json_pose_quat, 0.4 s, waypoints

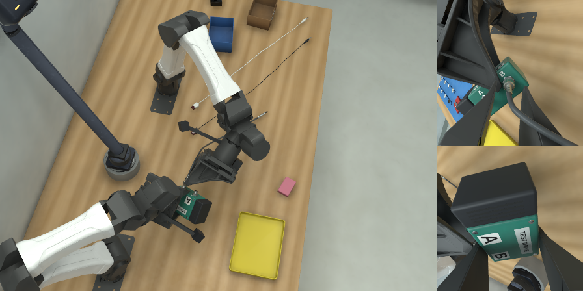R 211 -126 953, 15 61 -78, -20 -75 -63, 60. L 215 -69 974, -38 -74 -55, -13 63 -76, 32. Camera 351 -604 2168, -6 48 -88, 98 20 4
{"right": {"position": [0.211, -0.126, 0.953], "rotation": [0.331, -0.935, 0.118, -0.037], "gripper": 0.060}, "left": {"position": [0.215, -0.069, 0.974], "rotation": [0.202, -0.027, -0.881, 0.428], "gripper": 0.032}}

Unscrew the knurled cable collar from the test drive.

{"right": {"rotation": [0.331, -0.935, 0.119, -0.037], "gripper": 0.050}, "left": {"position": [0.214, -0.070, 0.977], "rotation": [0.029, -0.363, -0.841, 0.400]}}
